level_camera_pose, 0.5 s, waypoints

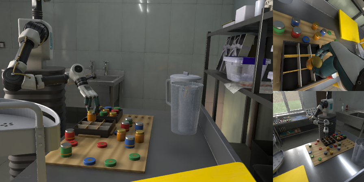R -226 329 1195, 0 100 -1, 76 -1 -65, 34, tips 15 22 124, 24 70 125, 6 71 125, -10 43 56, -22 41 51. Base. Camera 1253, 1 18 98, 100 -3 0
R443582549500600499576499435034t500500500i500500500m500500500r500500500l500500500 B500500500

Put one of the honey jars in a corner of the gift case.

R435584566500600500580500440019t501521495i499490498m500490497l501499501
